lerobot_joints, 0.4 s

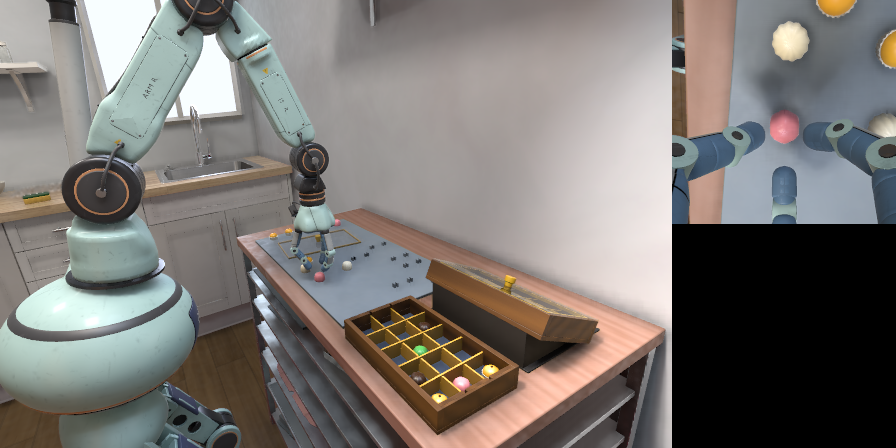R joints 6 23 127 2 23 12, 360 -43 54, -1 0 -100, 94 -34 -1, 30, tips 0 -23 147, 20 12 146, -20 12 147. Torso joints 279. Base. Camera 28 -789 425, 44 84 -32, 87 -48 -8
{"j1.pos": 6.4, "j2.pos": 22.6, "j3.pos": 127.0, "j4.pos": 2.0, "j5.pos": 23.4, "j6.pos": 11.9, "grip.pos": 21, "thumb_x.pos": 0.0, "thumb_y.pos": -23.3, "thumb_z.pos": 146.6, "index_x.pos": 19.8, "index_y.pos": 12.0, "index_z.pos": 146.4, "middle_x.pos": -20.0, "middle_y.pos": 11.9, "middle_z.pos": 146.6, "t1.pos": 279.2, "forward.pos": 0.0, "left.pos": 0.0, "turn_left.pos": 0.0}

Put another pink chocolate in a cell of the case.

{"j1.pos": 6.4, "j2.pos": 24.2, "j3.pos": 127.0, "j4.pos": 2.4, "j5.pos": 21.8, "j6.pos": 12.5, "grip.pos": 22, "thumb_x.pos": 0.0, "thumb_y.pos": -23.2, "thumb_z.pos": 146.6, "index_x.pos": 20.1, "index_y.pos": 12.1, "index_z.pos": 146.5, "middle_x.pos": -20.2, "middle_y.pos": 12.1, "middle_z.pos": 146.8, "t1.pos": 279.2, "forward.pos": 0.0, "left.pos": 0.0, "turn_left.pos": 0.0}
